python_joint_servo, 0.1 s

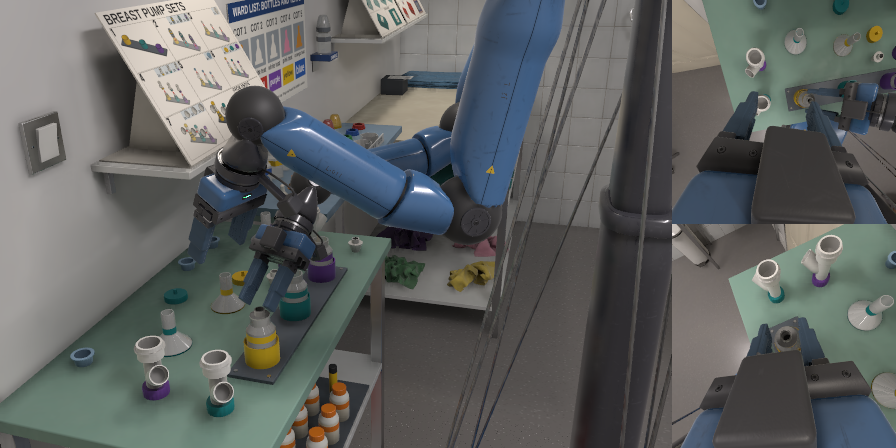R joints -40 16 69 34 -48 -49, 468 236 944, 19 72 -67, 97 -26 0, 40. L joints 23 4 120 17 -104 -36, 488 318 1080, 40 -14 -91, -35 -94 0, 70. Torso joints 831. Base. Camera 44 1126 1485, 28 -88 -39, -95 -30 -2
right.servo_j([-0.703, 0.288, 1.200, 0.600, -0.846, -0.863])
right.gripper.move(0.040)
left.servo_j([0.397, 0.069, 2.096, 0.300, -1.823, -0.625])
left.gripper.move(0.070)
torso.move(0.831)
base.move(0.000, 0.000, 0.000)

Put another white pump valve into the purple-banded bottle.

right.servo_j([-0.677, 0.228, 1.369, 0.518, -0.961, -0.730])
left.servo_j([0.396, 0.068, 2.099, 0.299, -1.823, -0.624])
